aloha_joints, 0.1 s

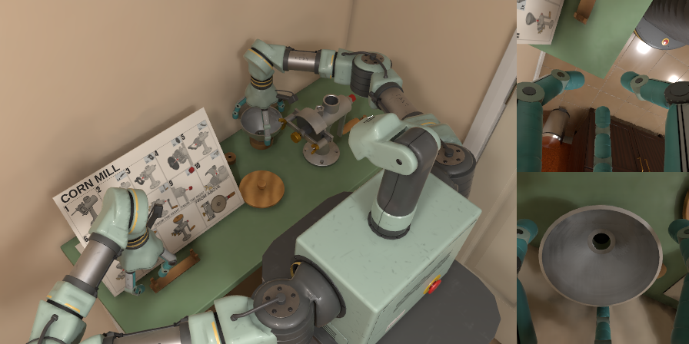R joints 80 32 -85 67 -131 104 92, 611 -248 89, 0 0 -100, -1 100 0, 142, tips 0 -79 147, 69 40 146, -68 40 147. L joints 84 66 -74 132 -127 124 -99, 358 301 210, -1 0 -100, -52 -85 1, 45, tips 0 30 146, 26 -15 147, -26 -15 147. Torso joints 384. Base. Camera -187 478 1227, 46 -41 -79, -67 -75 0
[1.468, 1.151, -1.287, 2.299, -2.224, 2.164, -1.724, 0.31, 0.000, 0.030, 0.146, 0.026, -0.015, 0.147, -0.026, -0.015, 0.147, 1.388, 0.553, -1.481, 1.163, -2.280, 1.813, 1.605, 1.00, 0.000, -0.079, 0.147, 0.069, 0.040, 0.146, -0.068, 0.040, 0.147, 0.384, 0.000, 0.000, 0.000]

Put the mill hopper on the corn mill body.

[1.468, 1.151, -1.287, 2.299, -2.224, 2.164, -1.724, 0.31, 0.000, 0.030, 0.146, 0.027, -0.016, 0.147, -0.026, -0.016, 0.147, 1.385, 0.553, -1.480, 1.162, -2.281, 1.809, 1.606, 1.00, 0.000, -0.079, 0.147, 0.068, 0.039, 0.146, -0.068, 0.040, 0.147, 0.384, 0.000, 0.000, 0.000]
